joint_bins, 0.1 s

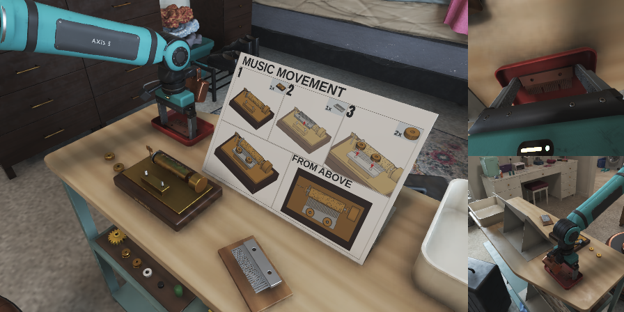R joints -4 22 91 0 67 -5, 846 61 777, 0 0 -100, -16 99 0, 110. Camera 443 -643 1304, 52 59 -62, 75 -66 1

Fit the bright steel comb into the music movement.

128 127 126 128 131 128 255
